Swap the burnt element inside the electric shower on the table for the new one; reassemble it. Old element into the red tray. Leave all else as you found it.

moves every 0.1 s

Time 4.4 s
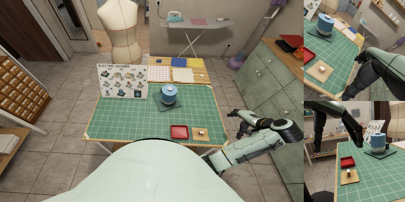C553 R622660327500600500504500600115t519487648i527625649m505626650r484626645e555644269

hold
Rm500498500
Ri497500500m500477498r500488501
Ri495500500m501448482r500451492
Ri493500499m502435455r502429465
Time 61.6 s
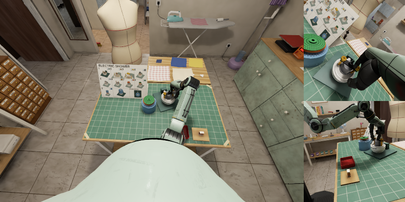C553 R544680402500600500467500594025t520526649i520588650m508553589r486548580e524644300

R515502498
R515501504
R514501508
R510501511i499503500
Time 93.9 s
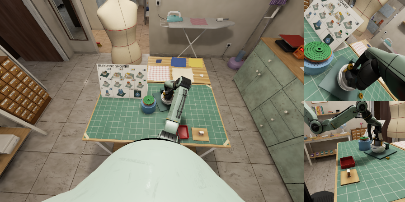C553 R531680403500600500467500594024t519526649i520585650m508553590r486548579e518647298

R484502501i498508500
R484500496i499503500
R486498492i500498500
R491498486i501495500
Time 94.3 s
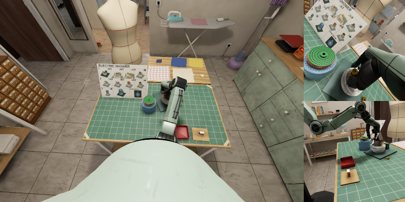C553 R525680402500600500467500594028t519525649i519592650m508553590r486548579e516648296

R498499482i501494500
R506501484
R512502490
R515502498
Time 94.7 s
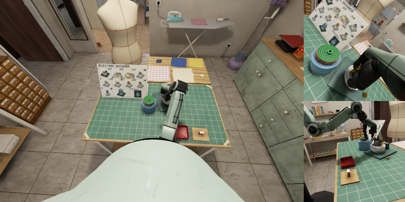C553 R526680396500600500467500594025t519525649i520587650m508553590r486548579e516651292

R515501504
R512501508
R509501510i499503500
R506500513
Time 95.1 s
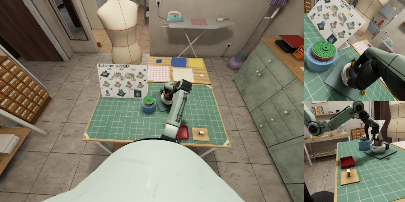C553 R532680398500600500467500594022t519525649i521581649m508553590r486548579e518649295

R501501515i498508501
R495501514i498510501
R490502511i498510501
R486502506i498510501
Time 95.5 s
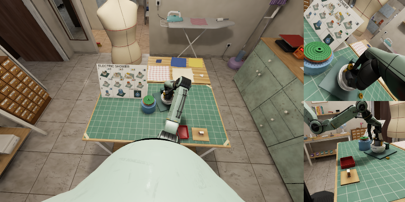C553 R531680403500600500467500594025t519526649i520586650m508553590r486548579e518647298

R485502502
R490501500
R497500500i500498500
Ri501495500
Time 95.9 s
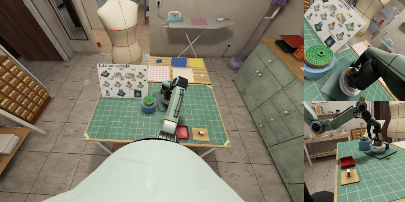C553 R527680404500600500467500594028t519526649i519592650m508553590r486548579e517647298

hold
R499500499i501495500
R493499496
R488498491i500495499
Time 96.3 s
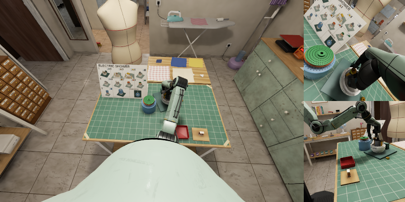C553 R526680403500600500467500594026t519525649i519589651m508553590r486548579e516648297

R491498484i500495499
R498498481
R506501484i500499500
R513502491i500501500
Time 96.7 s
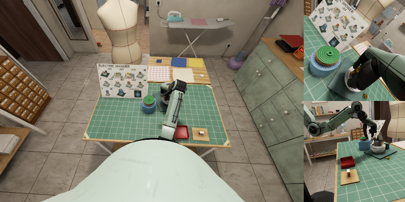C553 R525679396500600500467500594024t519525649i520585650m508553590r486548579e515651292

R515502498
R514501503
R511501507i500501500
R509500510
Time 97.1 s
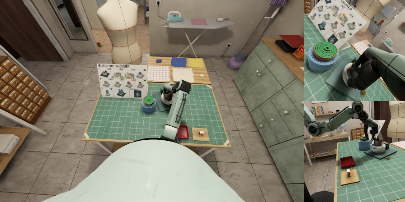C553 R530680397500600500467500594023t519525649i521583649m508553590r486548579e518650293

R506500513i499505501
R502501515i498507501
R496501514i498510502
R490502512i498512502
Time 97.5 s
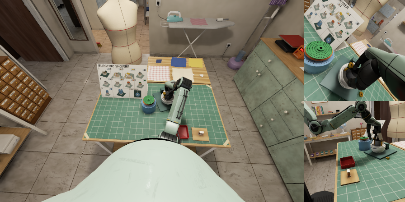C553 R532679402500600500467500594023t519525649i520582649m508553590r486548579e518647298

R485502506
R483502501i498508501
R483501497i499504500
R486499493
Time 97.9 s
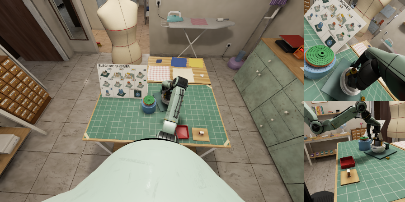C553 R526680403500600500467500594028t519526649i519592651m508553590r486548579e517648297

R491498486i500496499
R498499481i501495500
R506501483i501495500
R512502490
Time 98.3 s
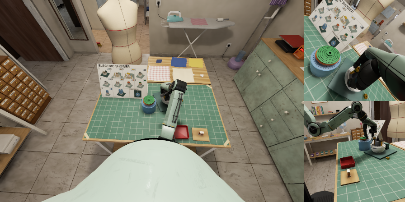C553 R525679396500600500467500594026t519525649i519588650m508553590r486548579e515651292

R515502498
R515501504
R512501508
R509501510i499502500
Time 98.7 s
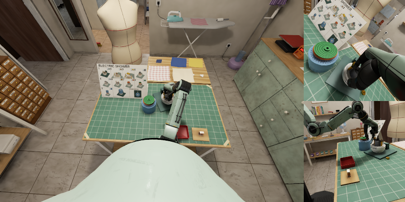C553 R530680397500600500467500594023t519525649i521583650m508553590r486548579e518650294

R506501513i498505500
R501501515i498507500
R495501514i498509501
R489501511i498510501
